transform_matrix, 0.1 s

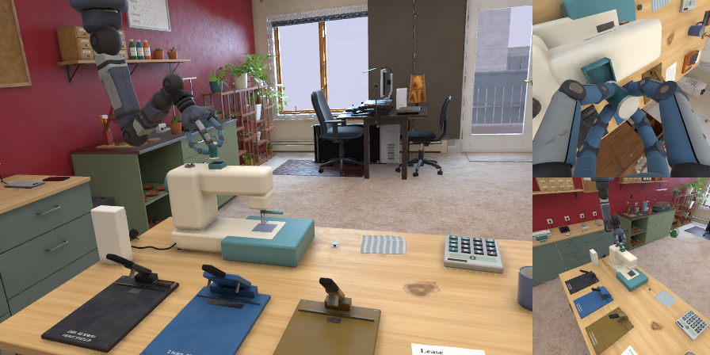R 303 303 1112, 43 38 -82, 90 -14 41, 30, tips 0 -22 145, 23 0 146, 0 24 146, -23 0 146. Base. Camera 1619 168 1345, -94 22 -26, 25 97 -7
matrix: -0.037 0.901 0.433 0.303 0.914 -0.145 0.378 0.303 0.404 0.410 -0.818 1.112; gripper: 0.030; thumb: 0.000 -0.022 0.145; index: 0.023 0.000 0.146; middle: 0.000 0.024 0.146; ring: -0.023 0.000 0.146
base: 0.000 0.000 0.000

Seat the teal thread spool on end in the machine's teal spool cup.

matrix: -0.031 0.907 0.421 0.291 0.918 -0.140 0.370 0.313 0.395 0.398 -0.828 1.103; gripper: 0.015; thumb: -0.001 -0.011 0.140; index: 0.007 0.004 0.139; middle: 0.002 0.008 0.138; ring: -0.004 0.000 0.136
